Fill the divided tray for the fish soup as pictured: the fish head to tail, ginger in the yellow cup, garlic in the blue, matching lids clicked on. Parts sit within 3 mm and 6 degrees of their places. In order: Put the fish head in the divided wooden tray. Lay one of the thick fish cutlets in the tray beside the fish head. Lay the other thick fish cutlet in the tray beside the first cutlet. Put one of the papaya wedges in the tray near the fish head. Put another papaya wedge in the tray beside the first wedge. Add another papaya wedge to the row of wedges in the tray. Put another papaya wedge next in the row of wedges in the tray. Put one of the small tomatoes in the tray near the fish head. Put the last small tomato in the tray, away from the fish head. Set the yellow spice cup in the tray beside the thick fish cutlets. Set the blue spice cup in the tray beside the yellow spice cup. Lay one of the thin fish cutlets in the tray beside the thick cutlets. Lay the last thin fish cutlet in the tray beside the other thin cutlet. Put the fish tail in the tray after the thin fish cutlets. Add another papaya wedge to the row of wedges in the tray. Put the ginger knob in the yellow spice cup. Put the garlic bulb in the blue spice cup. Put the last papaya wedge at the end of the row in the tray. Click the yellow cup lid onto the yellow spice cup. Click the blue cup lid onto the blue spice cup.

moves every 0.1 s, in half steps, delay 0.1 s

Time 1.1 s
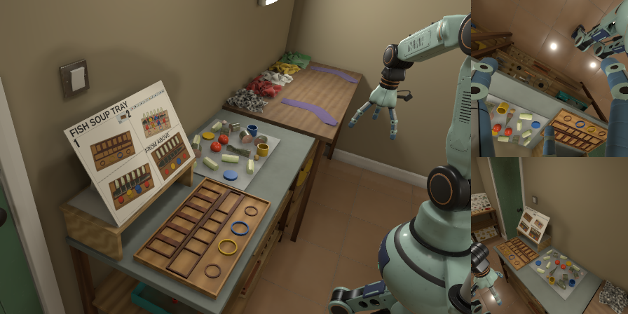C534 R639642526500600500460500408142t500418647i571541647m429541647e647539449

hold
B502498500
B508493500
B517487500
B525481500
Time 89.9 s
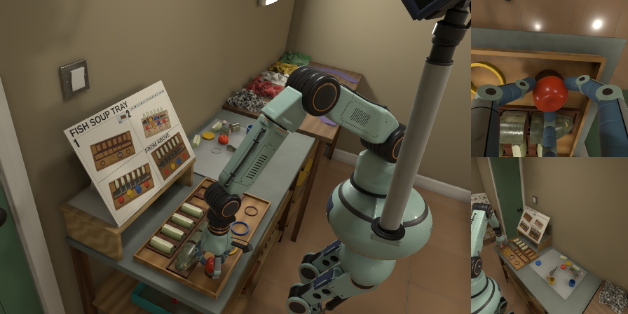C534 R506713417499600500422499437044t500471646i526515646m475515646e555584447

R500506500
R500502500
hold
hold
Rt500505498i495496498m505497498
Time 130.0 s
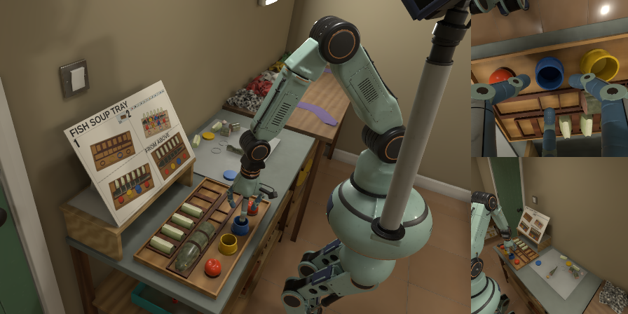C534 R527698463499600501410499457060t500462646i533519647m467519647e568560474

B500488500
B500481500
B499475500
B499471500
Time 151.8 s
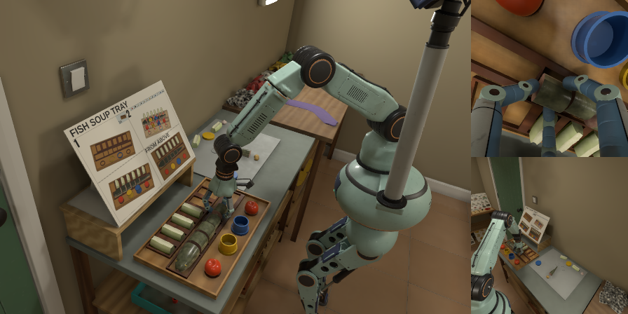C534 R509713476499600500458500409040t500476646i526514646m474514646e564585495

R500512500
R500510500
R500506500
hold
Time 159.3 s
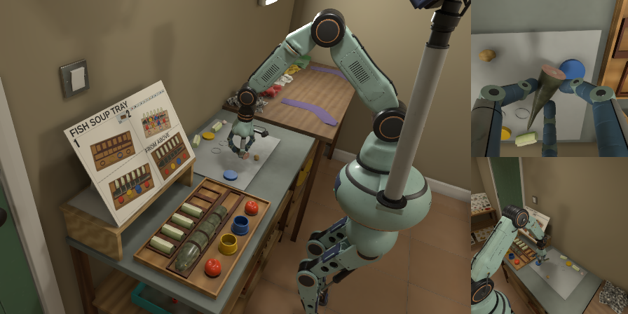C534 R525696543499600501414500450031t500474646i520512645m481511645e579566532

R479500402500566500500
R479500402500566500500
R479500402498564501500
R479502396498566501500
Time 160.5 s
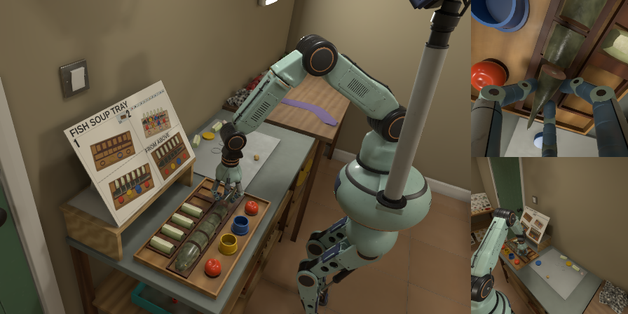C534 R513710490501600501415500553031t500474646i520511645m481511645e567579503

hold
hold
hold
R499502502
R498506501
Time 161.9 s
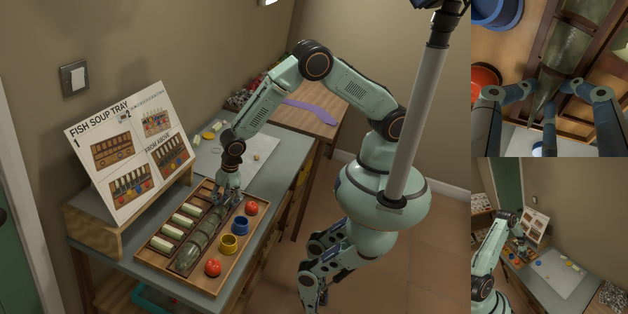C534 R513715490500600501415499553031t500474647i520511645m481511645e564583502

Rt500499500i501500500m499501500
Rt500497500i503502500m497502500
Rt500496500i505503500m495502500
Rt500495500i507504501m492504501
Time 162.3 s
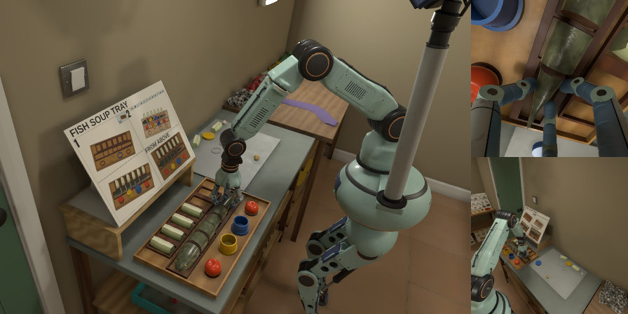C534 R513715490500600501415499553034t500472647i521512646m481512646e564583502

Rt500497500
hold
hold
hold
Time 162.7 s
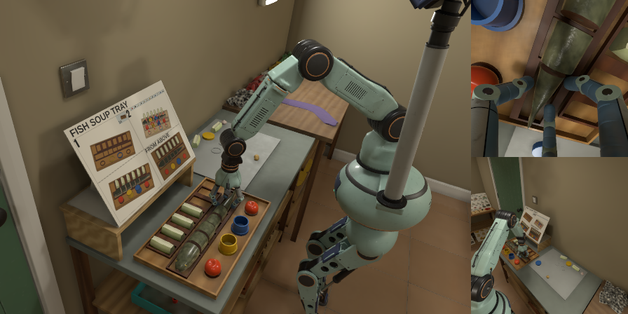C534 R513715490500600501415499553046t500468647i527516646m474515646e564583502

R500482500t500495500i505503500m495503500
R499462502
R498436514500498500500
R494422534500494500500i502501500
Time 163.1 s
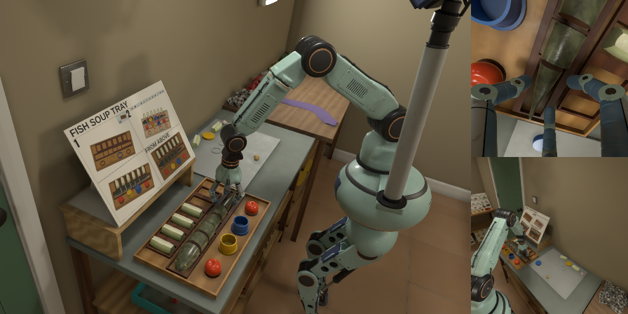C534 R513709491500600501415499553056t500464647i531518647m469518646e566580503

R485438571501490502500
R476464603503488503500
R471486619505484504500
R468496620505482504500
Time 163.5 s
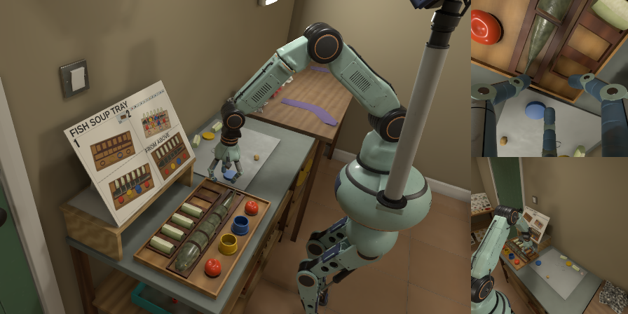C534 R509697508497600502411497546058t500463647i532519647m468518646e571572511

R467500617507482504500
R464500621507482506500
R460500620507482506500
R456500618507480506500
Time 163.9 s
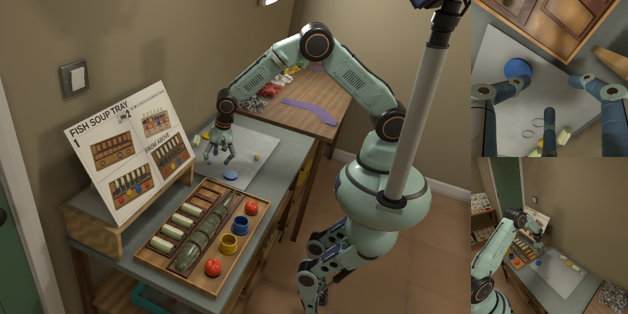C534 R502697534494600505406492532058t500463647i532519647m468518646e570575523

R453500615505482506500
R452502613505484506500
R449502614504484507500
R447504614504484507500
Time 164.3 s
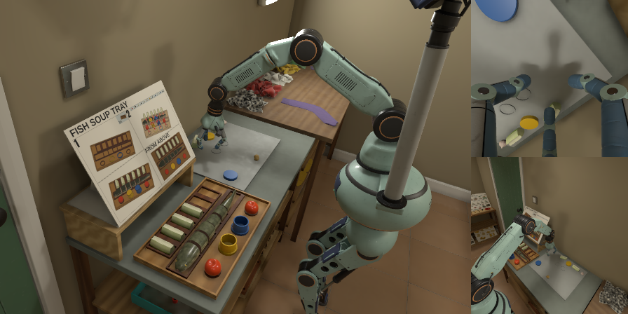C534 R491697560489599507403488519058t500463647i532519647m468518646e567583535

R445508613505486506500
R447516607505490506500
R454530593503492505500
R463540568501494504500
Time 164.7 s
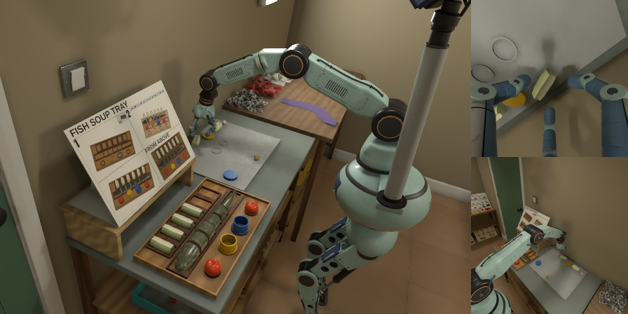C534 R480699584485599508402484509058t500463647i532519647m468518646e563600547

R478540537501496502500
R492534512
R498518499
R501506498501500502500
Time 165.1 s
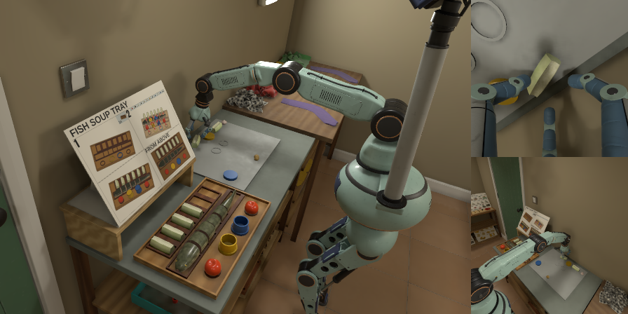C534 R476707591484598507402484507058t500463647i532519647m468518646e561617552

hold
R500500500
hold
R500502500
R500510500500502500500
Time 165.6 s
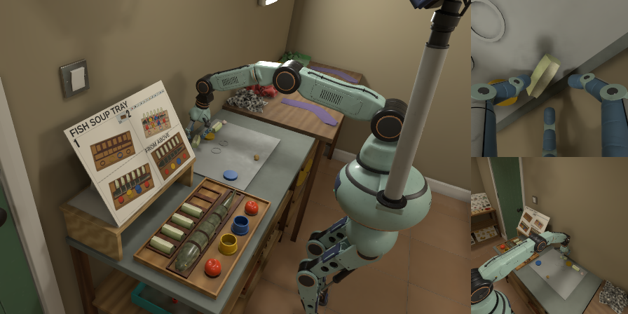C534 R476707591483598508402483507058t500463647i532519647m468518646e561616552

R500522500
R500528500500502500500
R500530500
R500524500
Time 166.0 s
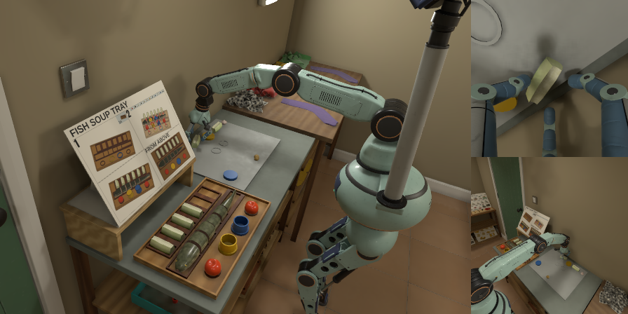C534 R476711591483598508402483508058t500463647i532519647m468518646e561619552

R500516500
R500508500
hold
hold
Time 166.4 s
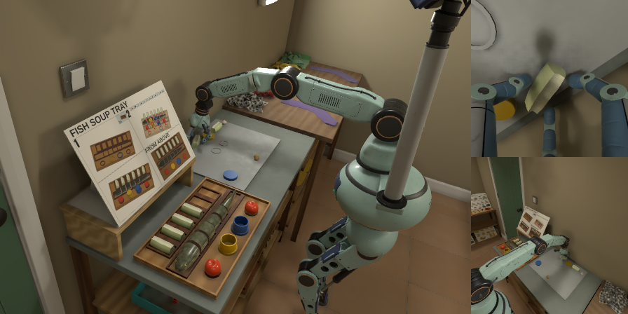C534 R476715591483598508402483508058t500463647i532519647m468518646e560622552

hold
Rt500512500i490494500m510494500
hold
Rt500512500i490494500m510494500
Rt500500499i499499499m501499499
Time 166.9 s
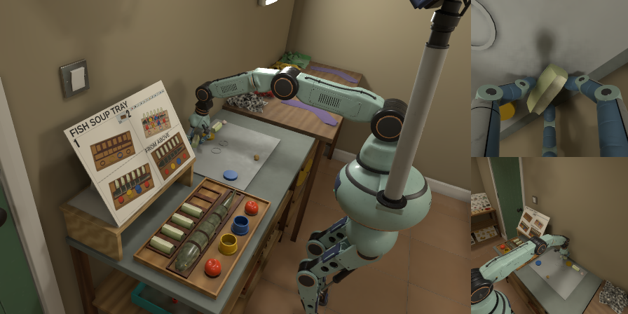C534 R476715591483598508402483508043t500471647i526515647m475515647e560622552

Rt500503498i496497498m503497498
Rt500505497i494495497m506496497
Rm505496498
Rt500508498i494495498m506496498
Rm505496498
hold
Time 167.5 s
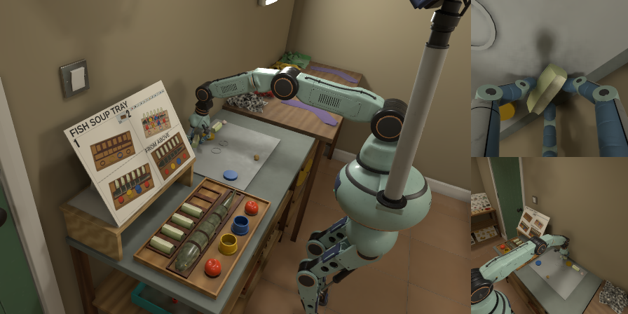C534 R476715591483598508402483508039t500472646i523514646m477514646e560622552

Rm504495498
R500490500
R500474500
R506450493i496495498
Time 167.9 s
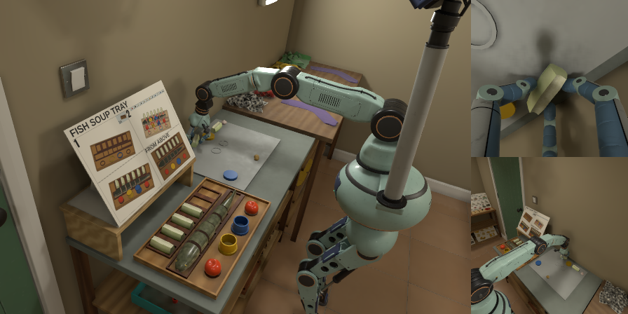C534 R476713591483598508402483508038t500472646i522514646m478513646e560622552

R513424483500496500500
R529426459500490500500
R551450427500486500500
R566472405501482498500
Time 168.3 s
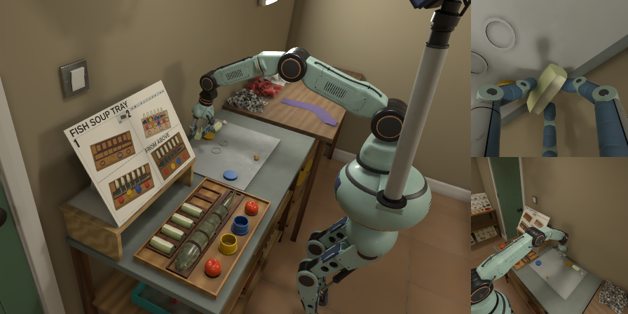C534 R481700584482598508402482503038t500472647i522514646m478513646e563604549

R571484396501480498500t500508497i497494498m503495498
R569492393499476498500
R567496393499472498500
R564500392498470499500
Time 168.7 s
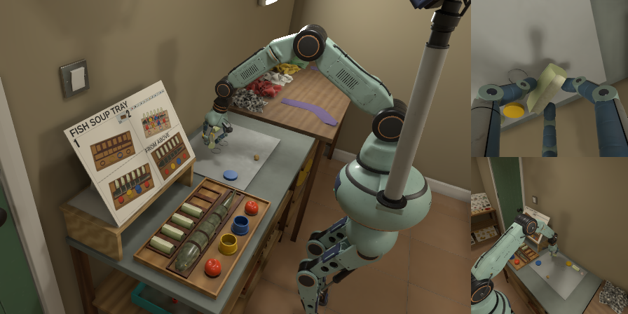C534 R496697562481598505403482487037t500472646i523513646m478513645e570581539

R560500389498466499500
R552500388499462498500
R541500383499460498500
R526500378499454498500m502495499
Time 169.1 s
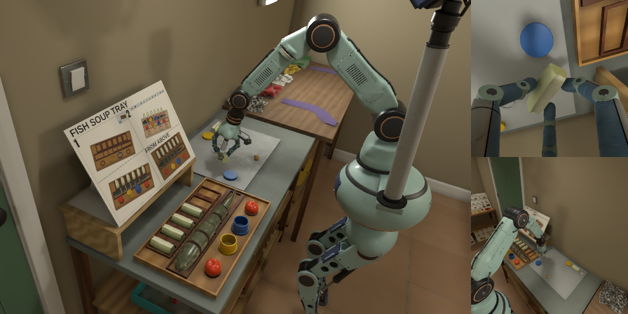C534 R508697537480598500410482461037t500472646i523513646m478513645e575570529

R509500379500448500500
R485502381500446500500
R458502387499446498500
R436506393499450498500
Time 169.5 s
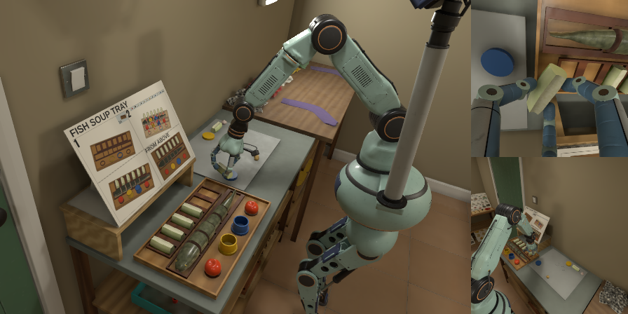C534 R508697510482598493431483430038t500472646i523513646m477513646e575567518

R424514406498456499500
R428530426498466501500
R448552451498478501500i498495499m502495499
R469558476498488501500
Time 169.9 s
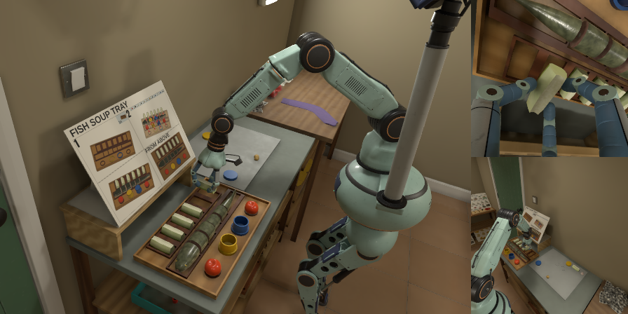C534 R493702492486598488455483412038t500472646i523513646m477513646e566579509

R487546494
R498528501499500502500
hold
hold
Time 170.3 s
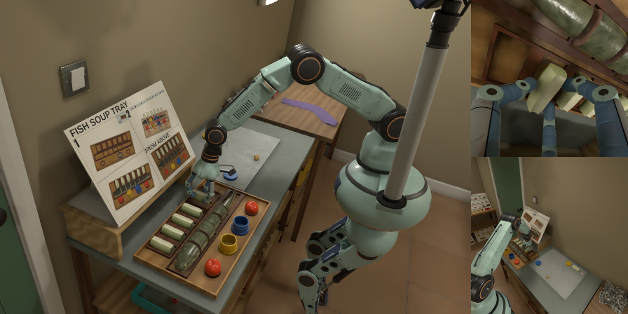C534 R491710490486598487458482411038t500472646i523513646m477513646e561588507

hold
R500502500
R500506500500498500500
R500510500
R500510500
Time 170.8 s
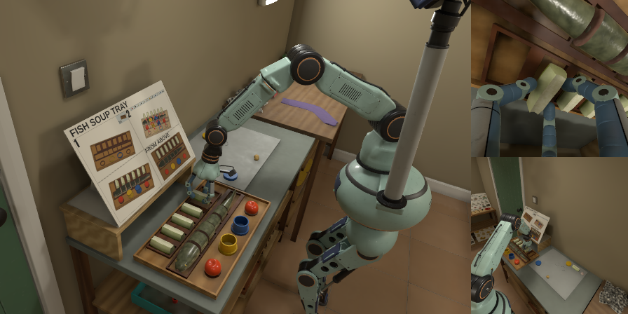C534 R491711490486598487459482411038t500472646i523513646m477513646e561589507

R500510500
R500508500
R500506500
hold
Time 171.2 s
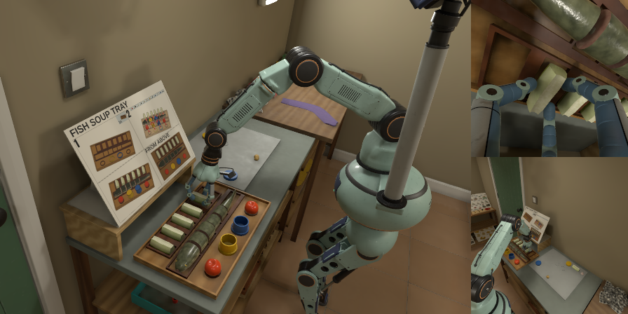C534 R491713490486598487459482411038t500472646i523513646m477513646e560590507

hold
hold
Rt500504498i499497499m501497499
Rt500499500i499500500m501500500
Rt500498500i502501500m498501500
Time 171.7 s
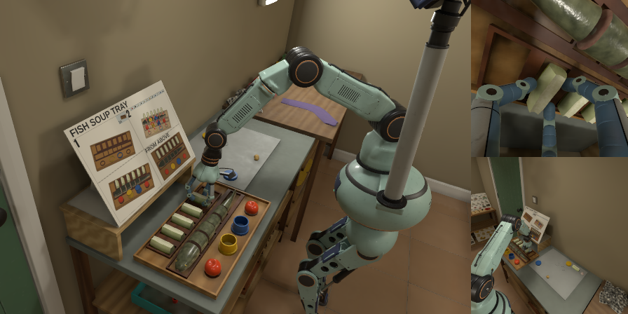C534 R491713490486598487459482411038t500471646i523513646m477513646e560590507

R500500500t500496500i504502500m496502500
Rt500495500i506504500m493504500
Rt500496500i506503500
hold
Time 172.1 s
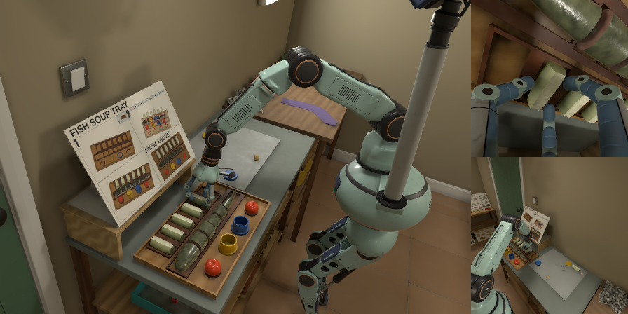C534 R491713490486598487459482411047t500467646i527515646m473515646e560590507

Rm498501501
Rm499501501
Rt500499500
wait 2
R505482497
R513462498500502500500
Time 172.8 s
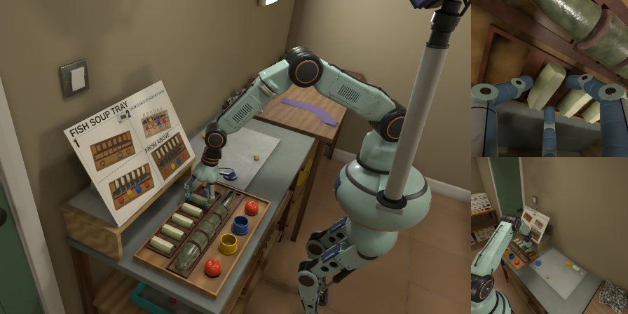C534 R491713490486598487459482411053t500466646i530517646m470517647e560590507

R521440513501510498500
R528428533502522499500
R543442567503538497500
R556468592502552494500
